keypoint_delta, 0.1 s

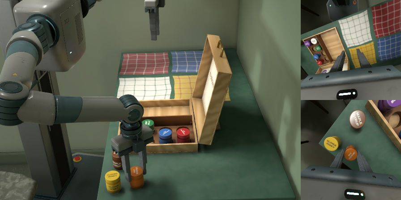R -97 903 1001, 0 100 0, 82 0 57, 48. L -15 643 1560, 0 100 -1, 19 1 98, 47. Base. Camera 1751, -3 52 85, 100 5 0

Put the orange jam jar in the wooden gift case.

R500483500505501504495501497 L500500500 B500500500
